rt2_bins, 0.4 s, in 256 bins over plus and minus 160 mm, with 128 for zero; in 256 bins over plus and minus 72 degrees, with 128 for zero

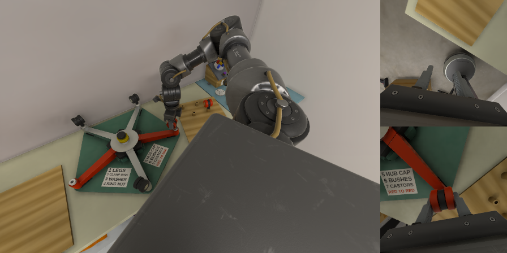R 436 -428 107, 6 2 -100, 37 -93 0, 45. L 399 310 203, 0 0 -100, -12 -99 0, 51. Base. Head -57 52. Camera 91 -63 708, 33 -52 -79, -84 -54 0

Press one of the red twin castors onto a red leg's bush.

0 128 128 122 128 128 128 178 128 128 128 128 128 128 137 128 128 128 128 128
